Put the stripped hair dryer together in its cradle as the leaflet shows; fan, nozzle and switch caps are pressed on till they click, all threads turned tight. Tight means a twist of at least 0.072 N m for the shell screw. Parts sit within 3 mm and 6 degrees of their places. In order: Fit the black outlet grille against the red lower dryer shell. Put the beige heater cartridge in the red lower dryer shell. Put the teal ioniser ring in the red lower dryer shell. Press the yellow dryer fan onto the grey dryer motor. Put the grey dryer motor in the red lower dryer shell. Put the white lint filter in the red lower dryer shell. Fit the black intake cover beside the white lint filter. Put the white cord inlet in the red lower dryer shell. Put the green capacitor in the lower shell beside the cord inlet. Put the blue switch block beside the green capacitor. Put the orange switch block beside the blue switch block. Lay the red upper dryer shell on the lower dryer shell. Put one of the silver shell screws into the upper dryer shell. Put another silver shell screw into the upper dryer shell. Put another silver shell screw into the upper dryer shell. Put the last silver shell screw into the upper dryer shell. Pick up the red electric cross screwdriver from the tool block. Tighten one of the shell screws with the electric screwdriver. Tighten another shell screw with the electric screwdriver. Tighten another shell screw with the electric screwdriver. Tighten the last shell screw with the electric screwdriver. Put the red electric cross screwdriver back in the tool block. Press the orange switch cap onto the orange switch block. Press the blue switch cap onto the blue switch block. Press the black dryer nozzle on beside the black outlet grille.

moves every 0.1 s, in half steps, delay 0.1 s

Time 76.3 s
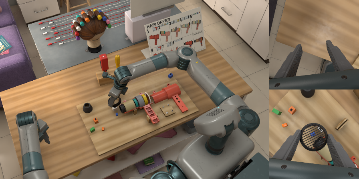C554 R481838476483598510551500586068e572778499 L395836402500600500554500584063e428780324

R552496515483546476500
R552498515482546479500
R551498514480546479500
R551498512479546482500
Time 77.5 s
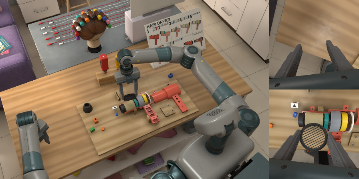C554 R502838482507597477596500529068e583783505 L395836402500600500554500584063e428780324

R542496511473546495500
R542494511471546497500
R540494511472546499500
R541494513470546500500
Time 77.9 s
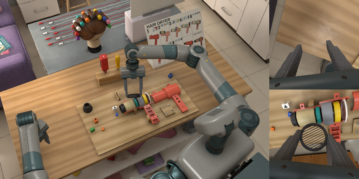C554 R508838483502593462600500505068e593787510 L395836402500600500554500584063e428780324

R538494512471546502500
R538494512472546504500
R536494513472546506500
R535494515473548507500
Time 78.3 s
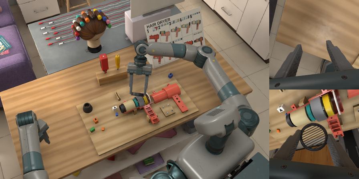C554 R513837485490586450598500481068e606792513 L395836402500600500554500584063e428780324

R536494517474546509500e605530514
R536494517474546511500e603532510
R536492517475546513500
R534494518475546513500
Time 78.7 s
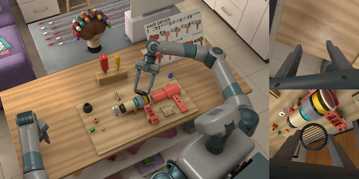C554 R518836488473578443591500458068e622797515 L395836402500600500554500584063e428780324

R535492520476546515500
R533496520476546517500
R535500521477546519500
R533506522478546521500
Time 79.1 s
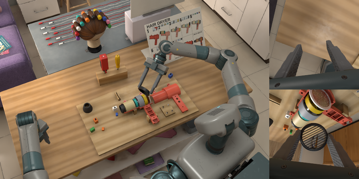C554 R523836491454568443578500437068e640802514 L395836402500600500554500584063e428780324

R534512524480546522500
R535520526482548521500
R535526526483546523500
R529540522486540520500
